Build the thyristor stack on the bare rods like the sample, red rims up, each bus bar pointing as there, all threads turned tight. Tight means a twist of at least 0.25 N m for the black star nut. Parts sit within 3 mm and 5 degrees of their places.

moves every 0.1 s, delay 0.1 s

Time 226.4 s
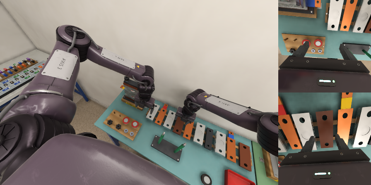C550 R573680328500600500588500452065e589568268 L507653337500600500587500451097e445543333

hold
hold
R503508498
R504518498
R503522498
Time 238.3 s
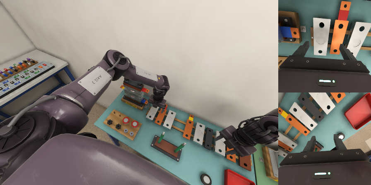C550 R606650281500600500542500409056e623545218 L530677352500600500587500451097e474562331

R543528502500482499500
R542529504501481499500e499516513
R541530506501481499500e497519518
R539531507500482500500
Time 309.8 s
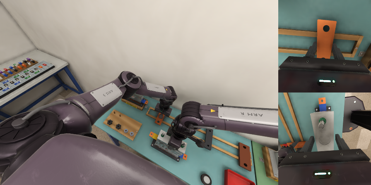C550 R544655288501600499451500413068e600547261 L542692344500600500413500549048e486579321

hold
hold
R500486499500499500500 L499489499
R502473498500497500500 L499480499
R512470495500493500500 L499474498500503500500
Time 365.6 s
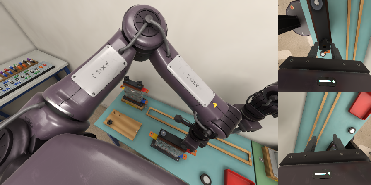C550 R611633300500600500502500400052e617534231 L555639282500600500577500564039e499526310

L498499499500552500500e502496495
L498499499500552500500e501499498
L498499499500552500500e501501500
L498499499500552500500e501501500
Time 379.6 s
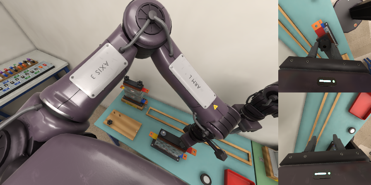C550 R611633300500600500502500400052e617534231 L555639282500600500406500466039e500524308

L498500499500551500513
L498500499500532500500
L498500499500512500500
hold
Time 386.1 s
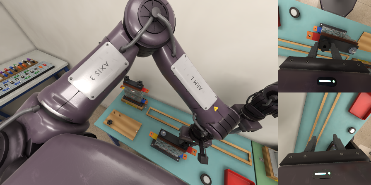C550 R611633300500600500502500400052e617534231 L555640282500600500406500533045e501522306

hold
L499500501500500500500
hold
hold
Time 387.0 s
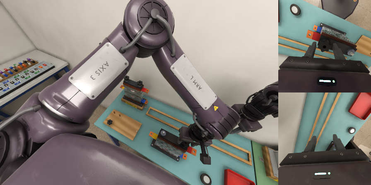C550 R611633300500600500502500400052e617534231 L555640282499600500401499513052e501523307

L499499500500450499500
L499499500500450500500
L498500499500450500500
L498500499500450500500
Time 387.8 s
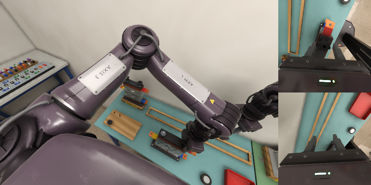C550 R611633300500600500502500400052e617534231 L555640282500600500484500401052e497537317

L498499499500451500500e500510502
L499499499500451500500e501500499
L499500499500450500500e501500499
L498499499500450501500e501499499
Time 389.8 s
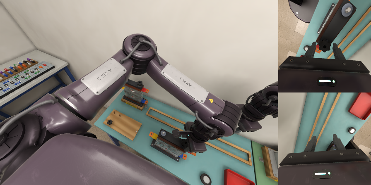C550 R611633300500600500502500400052e617534231 L555640282500600500506500600052e497543318

L499499499500543499500e502485495
L498499499500551499460
L498499499500553500490
L498499499500553500490
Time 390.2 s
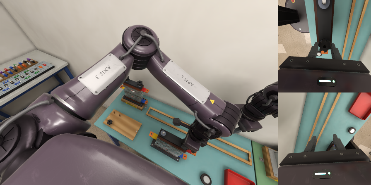C550 R611633300500600500502500400052e617534231 L555640282500600500565500576038e497538317

L498499499500553500490e505483490
L498499499500553500500
L498499499500553500500
L498499499500554500500e505483487
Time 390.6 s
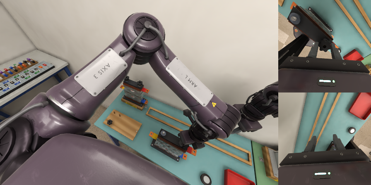C550 R611633300500600500502500400052e617534231 L555640282500600500600500505038e499531313

L498499499500554500500
L498499499500553500500e502494495
L498499499500552500500e501501500
L498499499500553500500e501501500
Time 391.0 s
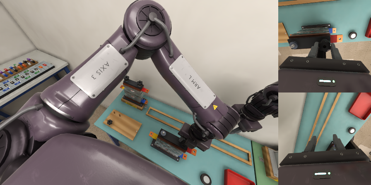C550 R611633300500600500502500400052e617534231 L555640282500600500572500430038e500525309

L498499499500554500500e501502500
L498499499500553500500e500501500
L498499499500549500514e501499498
L498499499500531500500
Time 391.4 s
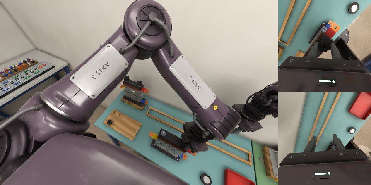C550 R611633300500600500502500400052e617534231 L555640282500600500499500400038e500525308

L498499499500512500500
hold
hold
hold
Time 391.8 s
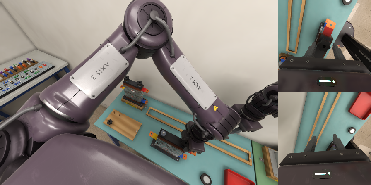C550 R611633300500600500502500400052e617534231 L555640282500600500480500402052e501524308

hold
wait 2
L499486500
L497473500500498499500
L488468504500493499500
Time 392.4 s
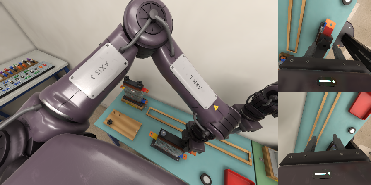C550 R611633300500600500502500400052e617534231 L555636282500600500480500402052e498520308

L478471508500487500500
L466482514500484500500
L456495518500483500500
L453505520500482500500
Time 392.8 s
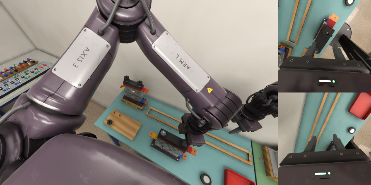C550 R611633300500600500502500400052e617534232 L546626286500600500497500400052e488516314

L453512520500482501500e465504520
L454516519500482501500e466506518
L455517518500482500500e465509517
L455519517500483500500e464511515
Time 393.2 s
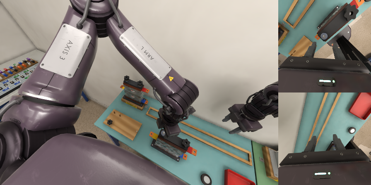C550 R611633300500600500502500400052e618534231 L526630295500600500525500403052e472517322

L455520518500483500500e462514514
L456520518500482500500e455526516
L456521518500482500500e446539516
L456523518500482500500e441545510
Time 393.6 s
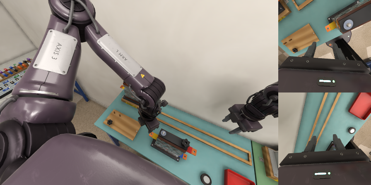C550 R611633300500600500502500400052e618534231 L507639303500600500550500414052e453525330

L456523518500482501500e441545501
L457523518500482501500e439544492
L458523517501483500500e442540484
L457524517501482500500e446531477
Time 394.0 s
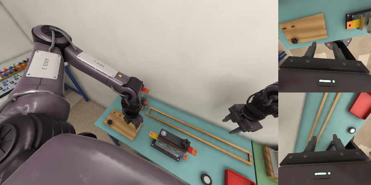C550 R611633299500600500502500400052e618534231 L488650311500600499572499431052e426544330

L458525518501482500500e456520475
L459525518500482500500e462515474
L459524517500482500500e468511474
L459525517501482500500e476507477
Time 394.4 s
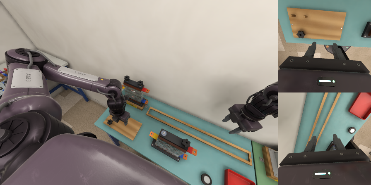C550 R612633300500600500502500400052e618534231 L470661320500600499588500453052e405555319

L460525517501483500500
L462524516500484500500
L465522514500484500500
L473517511500488500500
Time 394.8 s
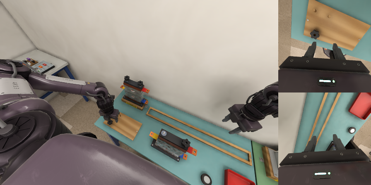C550 R612633300500600500502500400052e618534231 L452673328500600500598500478052e395557309

L482510507501492500500
L492504503501496500500
hold
hold
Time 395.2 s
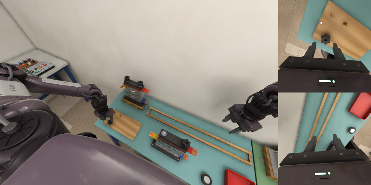C550 R612633300500600500502500400052e618534231 L443678331500600500600500492052e393558307

hold
hold
L501499499
L502499498
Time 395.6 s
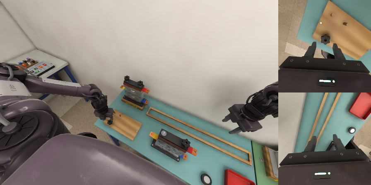C550 R612633300500600500502500400052e618534231 L443678331500600500600500492052e393558307

L502499498
hold
hold
L500501499500499500500
L500509499500497500500
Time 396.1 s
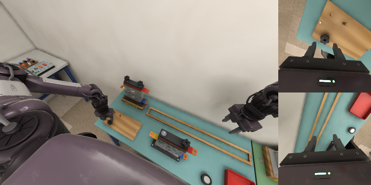C550 R612633300500600500502500400052e618534231 L444678331500600500600500491052e393558307

L501517499500495500500
L501520500500496500500
L500520499
L500517498
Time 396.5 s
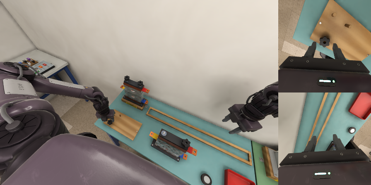C550 R612633300500600500502500400052e618534231 L444685331500600500600500497052e397560311

L500512498
L500506499
hold
hold
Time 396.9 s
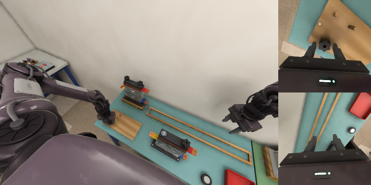C550 R612633300500600500502500400052e618534231 L444691331500600500600500497052e400562313

L500498499500500500460
L500499499500500500460
L500499499501500500460
L500499499501500500460
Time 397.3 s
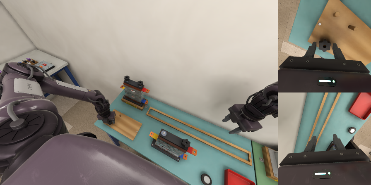C550 R612633300500600500502500400052e618534231 L444691331500600500600500497044e400562313

L500499499500500500461
hold
hold
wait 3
L500490499
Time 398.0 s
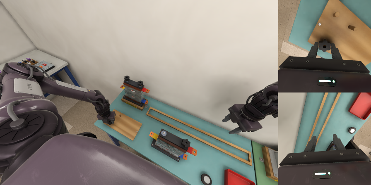C550 R612633300500600500502500400052e618534231 L444691331500600500600500497039e400562313

L501479498500499500500
L505468496500495500500
L512459494500490500500
L521457490500487501500
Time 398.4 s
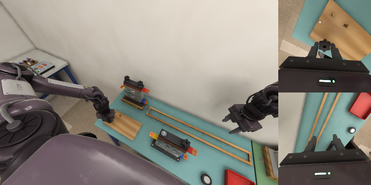C550 R612633300500600500502500400052e618534231 L446680330500600500600499503039e396559309

L529459487500485501500
L534461486500483500500
L537464485499483500500
L538466484499484500500
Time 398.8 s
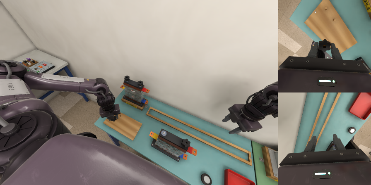C550 R612633300500600500502500400052e618534231 L459662325500600501596500526039e394557309

L538467483500484500500
L539468483500483500500
L540469482500483500500e537490530
Re499501503 L541470482499484500500e545481531
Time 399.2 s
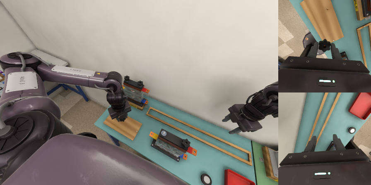C550 R612633300500600500502500400052e618534231 L476648318501600500587499549039e404556318

L542471482499484500500e550473527
L542472482500483500500e554466522
L542473481500483500500e556461515
L543474481500483500500e556460508
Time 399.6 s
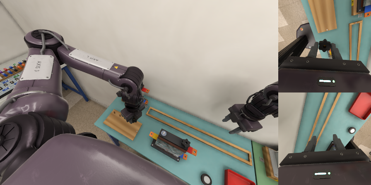C550 R611633300500600500502500400052e618534231 L494635311500600501572500569039e425544329

L543476481500483500500e553469503
L544478481499483499500e552473496
L545481481499483499500e549479494
L546485481500484500500e551490493
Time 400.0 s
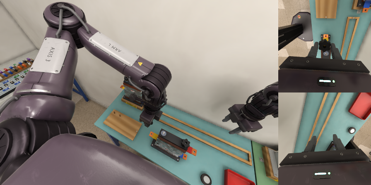C550 R611633300500600500502500400052e618534231 L514625303500600500552500585039e449529331

L545492480500484500500e549499493
L538505483500485499500
L527516488500488499500
L513521494500492499500
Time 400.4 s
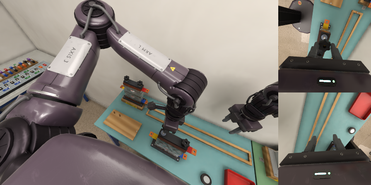C550 R611633300500600500502500400052e617534231 L532624295499600500531500595039e470527328

L502520499500496499500
L498511500
hold
hold
